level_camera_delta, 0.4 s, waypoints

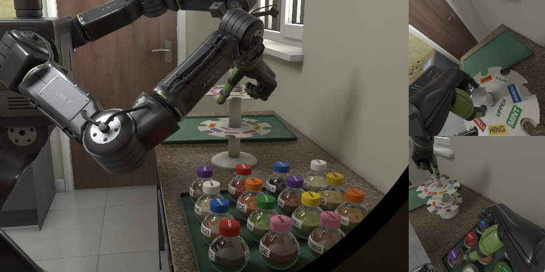R 81 194 944, -33 82 47, 82 1 57, 59, tips 15 -4 125, 15 97 125, 6 44 74, -10 40 66, -21 39 59. L 97 183 1314, 0 100 -1, 19 -1 -98, 28, tips 15 -16 124, 15 -76 126, 6 -43 74, -10 -40 66, -21 -39 60. Base. Camera 489, 0 29 96, 100 0 0

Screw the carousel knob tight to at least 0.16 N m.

R500500500500500500501t500500500i500500500m500500500r500500500l501500499 L500501500500531500481t501484497i502518496m500500498r500500498l501499497 B500500500
